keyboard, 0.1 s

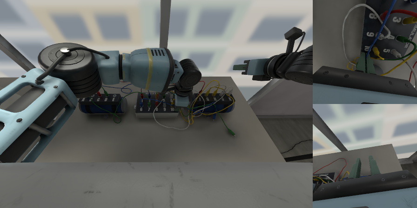R 350 262 379, -7 58 81, 100 0 8, 25. L 102 428 285, 0 100 0, 10 0 100, 2. Base. Head 0 54. Camera 1304, 0 81 59, 100 0 0

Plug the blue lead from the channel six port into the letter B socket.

L> a8 r6 s5 x2
